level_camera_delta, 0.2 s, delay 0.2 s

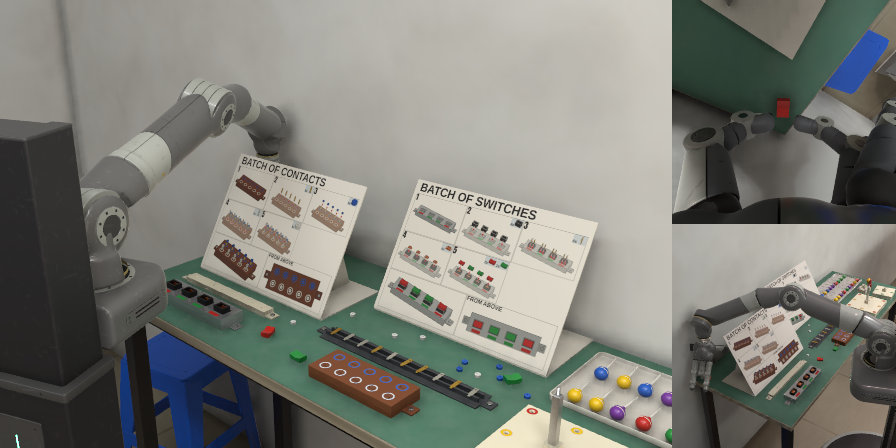R -187 720 1945, -1 100 6, -96 -3 28, 23, tips 0 -24 158, 30 124 157, 0 22 160, -30 121 161. Base. Camera 760, 0 35 94, 100 1 0

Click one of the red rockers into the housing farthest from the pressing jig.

R500509501500501500501t500499500i500500500m500500500r500502498
